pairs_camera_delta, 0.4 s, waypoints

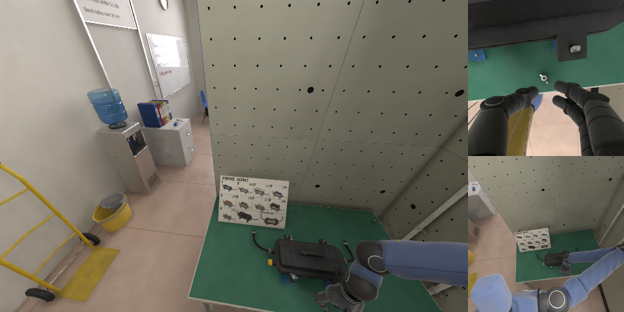R 389 607 625, 1 82 57, 95 17 -26, 27, tips 0 -25 177, 15 24 178, -15 24 178. Base. Camera 927, -1 -82 -57

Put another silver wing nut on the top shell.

position x=+2 y=+3 z=-1 rotation rx=+0.2 ry=-0.2 rz=+0.0 grip=+1 thumb thumb_x=+0 thumb_y=-1 thumb_z=+0 index index_x=+0 index_y=+0 index_z=+0 middle middle_x=+0 middle_y=+0 middle_z=+0 | base forward=+0 left=+0 turn_left=+0.0
